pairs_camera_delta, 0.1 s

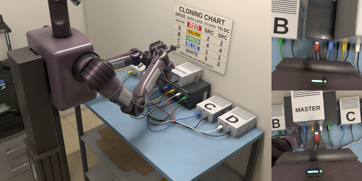R 180 -76 1673, 35 64 68, 60 41 -69, 15. L 139 -43 1837, 34 64 68, 61 41 -68, 15. Base. Camera 995, -1 -86 -52

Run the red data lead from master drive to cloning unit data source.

R: position x=+0 y=+0 z=+0 rotation rx=+0.1 ry=+0.1 rz=+0.0 grip=-15 | L: position x=+6 y=-4 z=+4 rotation rx=+0.1 ry=+0.1 rz=+0.0 grip=-15
